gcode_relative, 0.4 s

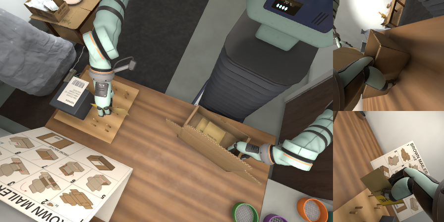R 585 -343 162, 11 -13 -99, 89 45 4, 6, tips 13 31 104, 17 49 104, 3 49 104. L 455 104 15, 38 0 -92, 0 100 0, 6, tips 12 -30 103, 17 -47 103, 3 -50 104. Base. Camera 633 -72 662, -27 -20 -94, -56 83 -2

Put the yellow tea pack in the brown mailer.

T1 G91 G1 X-102.1 Y81.3 Z6.3 A2.2 B-2.8 C22.9 S0.0
T2 G91 G1 X0.0 Y0.0 Z0.0 A0.0 B0.0 C0.0 S0.0
